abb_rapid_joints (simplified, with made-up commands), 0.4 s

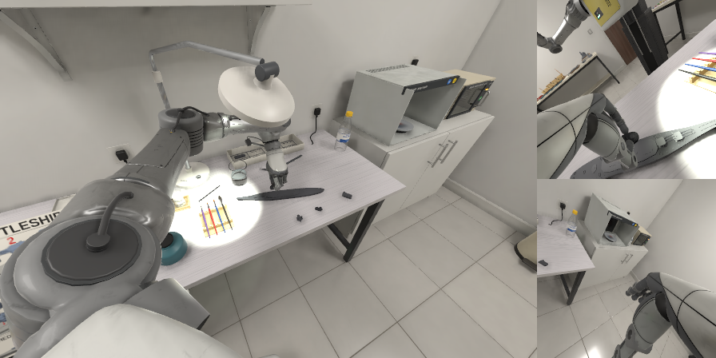R joints 54 68 -25 127 66 -99 58, 603 -302 356, 0 0 -100, 100 0 0, 104, tips 9 -10 133, 25 112 135, 7 113 135, -11 113 131. L joints 67 58 -73 68 126 -87 -108, 626 364 66, 0 -1 -100, 58 82 -1, 4, tips 17 -36 122, 18 -65 123, 7 -47 75, -11 -44 66. Torso joints 671. Base. Head 34 41. Camera 126 48 627, 62 43 -66, 57 -82 0
T_ROB_R: MoveAbsJ [53.9,67.6,-24.6,127.0,65.7,-98.5,58.2], v10, fine, tool0;
T_ROB_R: g_MoveTo 103.7;
T_ROB_R: Set_thumb [8.8,-10.0,133.1];
T_ROB_R: Set_index [24.9,112.2,134.9];
T_ROB_R: Set_middle [6.5,112.7,135.3];
T_ROB_R: Set_ring [-11.4,113.1,131.3];
T_ROB_L: MoveAbsJ [66.5,58.4,-72.7,68.3,125.7,-87.5,-107.7], v10, fine, tool0;
T_ROB_L: g_MoveTo 4.5;
T_ROB_L: Set_thumb [17.2,-35.7,122.4];
T_ROB_L: Set_index [18.5,-65.4,123.2];
T_ROB_L: Set_middle [7.1,-47.5,75.1];
T_ROB_L: Set_ring [-10.9,-44.5,66.3];
Set_torso [671.1];
Set_base [0.0,0.0,0.0];
Set_head [34.5,41.2];

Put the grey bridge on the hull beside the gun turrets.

T_ROB_R: MoveAbsJ [53.8,67.7,-24.5,127.0,65.7,-98.5,58.2], v10, fine, tool0;
T_ROB_L: MoveAbsJ [67.0,54.2,-74.7,62.7,123.0,-92.3,-117.6], v60, fine, tool0;
T_ROB_L: g_MoveTo 1.5;
T_ROB_L: Set_thumb [17.0,-37.9,121.7];
T_ROB_L: Set_index [18.2,-63.5,122.3];
T_ROB_L: Set_middle [7.0,-47.1,75.5];
T_ROB_L: Set_ring [-10.9,-44.0,66.6];
Set_base [-0.2,0.1,0.0];
